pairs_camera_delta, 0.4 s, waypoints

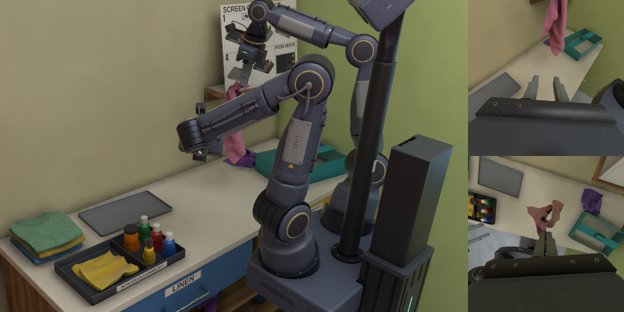R 31 -231 1564, -22 86 46, 40 -36 85, 2. L -76 -17 1415, 9 14 99, 99 12 -11, 30. Base. Camera 854, 7 -91 -41

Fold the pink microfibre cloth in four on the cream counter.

R: position x=+0 y=+0 z=+0 grip=-2 | L: position x=+0 y=+0 z=+0 | base forward=+0 left=+0 turn_left=+0.0
